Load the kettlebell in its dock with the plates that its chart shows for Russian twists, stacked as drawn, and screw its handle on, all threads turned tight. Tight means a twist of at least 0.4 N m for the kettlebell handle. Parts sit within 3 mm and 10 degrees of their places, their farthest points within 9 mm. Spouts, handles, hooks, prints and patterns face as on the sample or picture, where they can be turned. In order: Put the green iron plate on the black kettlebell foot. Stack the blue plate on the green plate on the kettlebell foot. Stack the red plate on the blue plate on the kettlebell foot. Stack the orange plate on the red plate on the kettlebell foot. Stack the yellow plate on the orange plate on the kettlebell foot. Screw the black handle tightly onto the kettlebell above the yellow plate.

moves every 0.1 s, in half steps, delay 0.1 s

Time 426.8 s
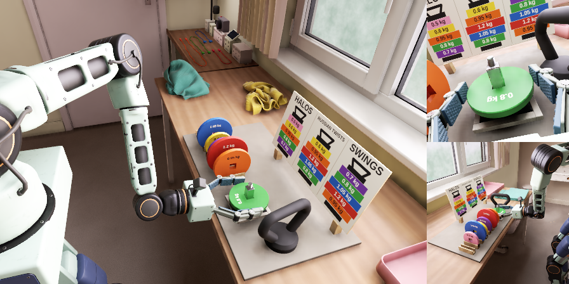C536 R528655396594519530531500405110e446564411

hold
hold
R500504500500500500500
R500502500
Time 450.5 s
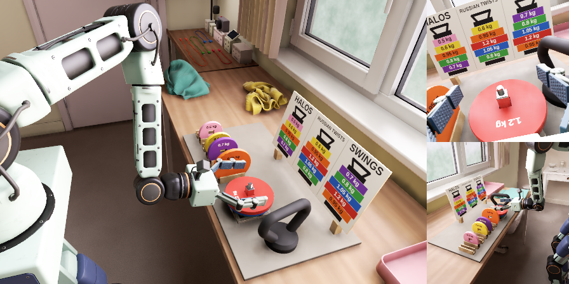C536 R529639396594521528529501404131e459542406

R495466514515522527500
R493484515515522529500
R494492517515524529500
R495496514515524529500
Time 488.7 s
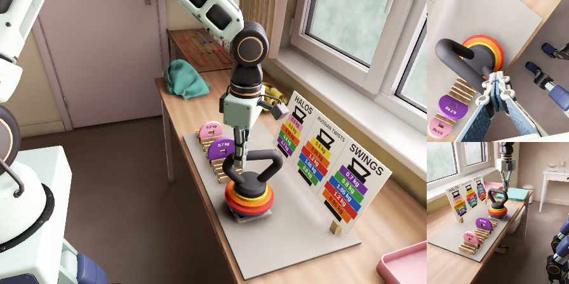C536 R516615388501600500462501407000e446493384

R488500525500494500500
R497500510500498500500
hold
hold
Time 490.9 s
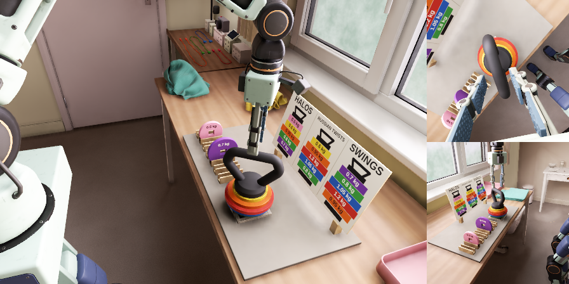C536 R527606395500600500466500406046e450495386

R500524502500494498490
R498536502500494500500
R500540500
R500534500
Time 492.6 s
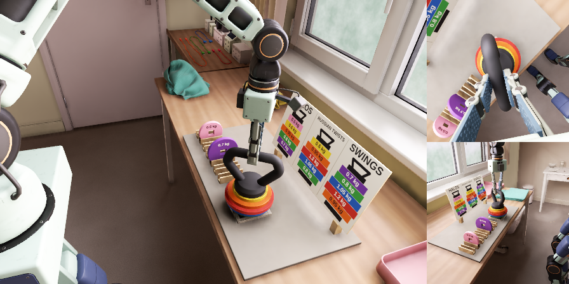C536 R527616395500600500470500405023e453499388

R500500500500556500500
R500500500500566500500
R500500500500566500500
R500500500500564500500
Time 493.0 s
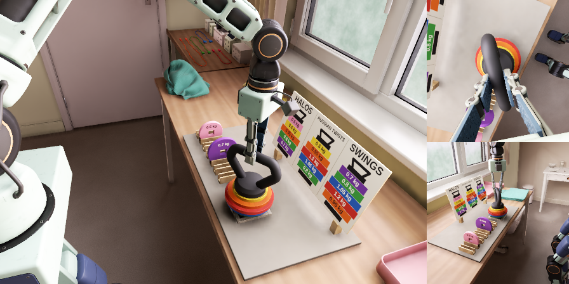C536 R527616395500600500436500424023e451502391

R500500500500566500500
R500500500500564500500
R500500500500562500500
R500500500500538500500
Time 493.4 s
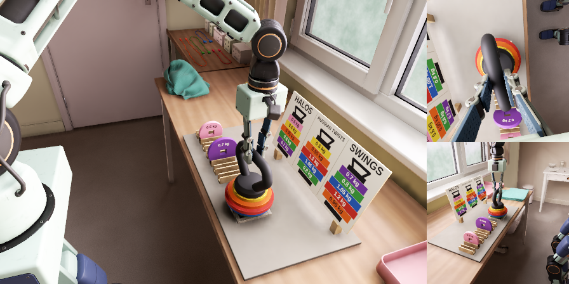C536 R527616395500600500405500467023e448506395

hold
hold
R500500500500508500520
hold
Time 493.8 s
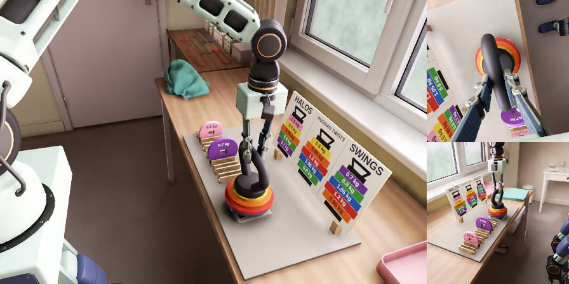C536 R527616395500600500404500471025e448506396

hold
hold
R500498500500502500526
R500488500
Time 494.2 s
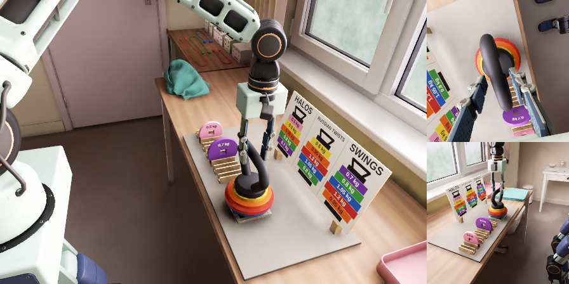C536 R527616395500600500403500474049e448507396

R500472500
R498446500
R492424497
R467418489
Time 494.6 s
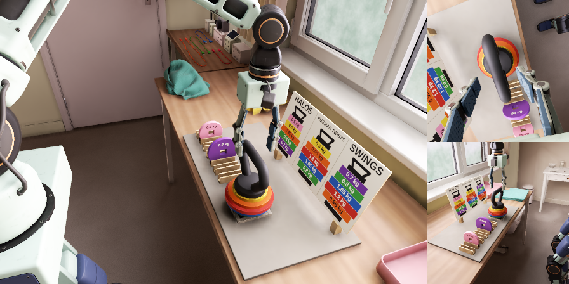C536 R527608395501600500403501474070e446504394

R444422481
R436438480
R440454482
R458470486
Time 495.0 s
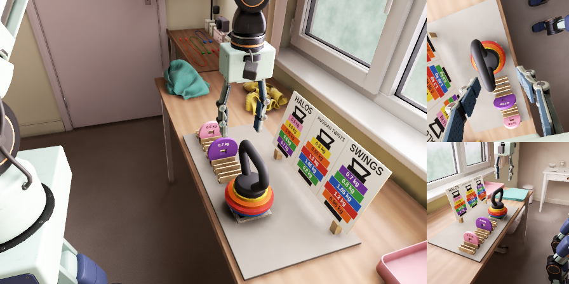C536 R514591391501600501403501474070e431490386

R475482492
R490494497
hold
R500500500
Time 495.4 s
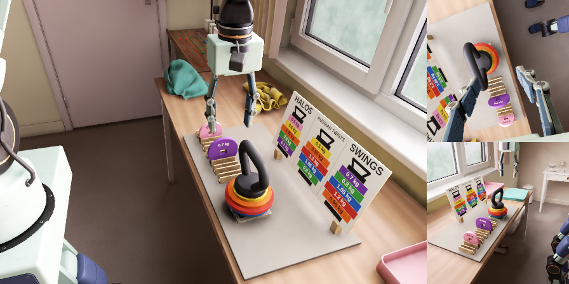C536 R510589390501600500403501474070e428488384

R500500500
hold
hold
hold
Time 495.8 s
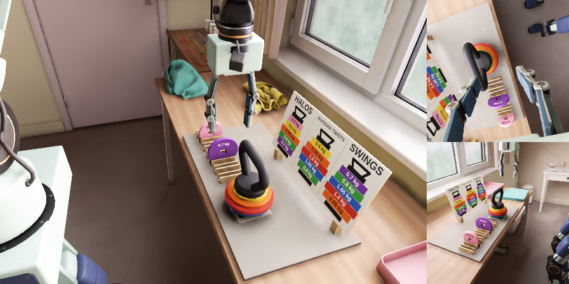C536 R510589390500600500403500474070e428488384

hold
hold
hold
hold
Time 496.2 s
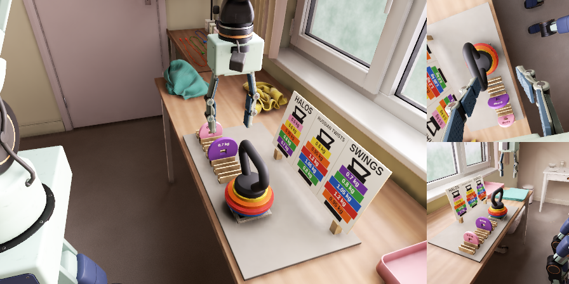C536 R510589390500600500403500474070e428488384

done
